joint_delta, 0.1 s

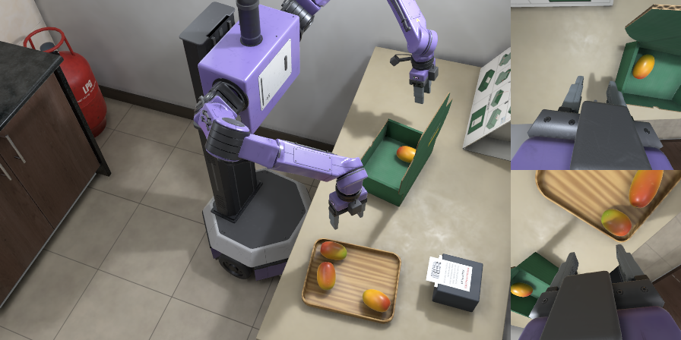R joints 138 40 28 104 -40 -69 89, 510 -270 930, 4 -1 -100, -55 -83 -1, 73. L joints 146 35 22 106 -41 -58 48, 532 266 960, 19 -1 -98, -5 -100 0, 45. Torso joints 721. Base. Camera 786 -1059 2251, -36 49 -79, 86 51 -7

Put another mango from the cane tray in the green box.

R517535454465522481539500 L500500500500500500501500 B500500500
